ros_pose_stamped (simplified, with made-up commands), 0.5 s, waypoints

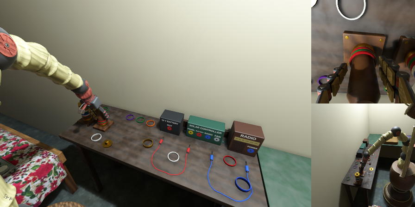R 466 450 79, 29 16 -94, -48 88 0, 69. Camera 197 -313 630, 60 60 -53, 70 -71 -1
pose: {position: {x: 0.4664, y: 0.4497, z: 0.0788}, orientation: {x: -0.246, y: 0.954, z: 0.040, w: 0.165}}
gripper: {position: 0.0685}

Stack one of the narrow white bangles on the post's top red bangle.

pose: {position: {x: 0.4691, y: 0.4339, z: 0.1868}, orientation: {x: -0.238, y: 0.956, z: 0.040, w: 0.166}}
gripper: {position: 0.0763}
